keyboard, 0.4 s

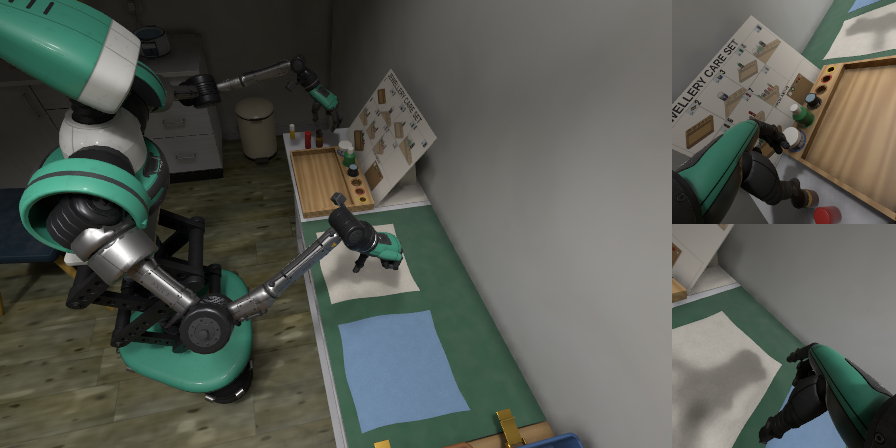R 142 730 499, 1 100 -1, 95 0 33, 72, tips 15 -12 123, 15 105 124, 6 44 75, -10 40 66, -22 39 60. L -2 740 1095, 1 100 0, -93 1 37, 46, tips 15 -16 124, 23 -77 125, 6 -77 125, -10 -40 66, -21 -39 59. Base. Camera 863, 4 76 65, 100 -5 0

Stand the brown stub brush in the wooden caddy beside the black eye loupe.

R> x1 L> a21 f21 w30
